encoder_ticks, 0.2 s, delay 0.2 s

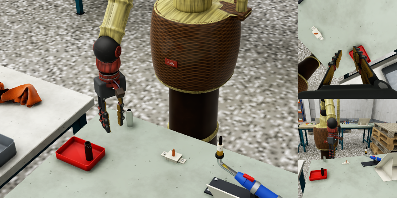R joints -7 40 22 78 0 40 124, 692 80 197, 0 0 -100, 89 -45 1, 40. Torso joints 455. Base. Camera 1686 933 1209, -67 -47 -58, -56 83 -3
1970,2500,2295,2940,2044,2498,3457,40,455,0,0,2048

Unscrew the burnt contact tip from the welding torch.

1876,2458,2288,2960,2050,2531,3591,40,455,0,0,2048
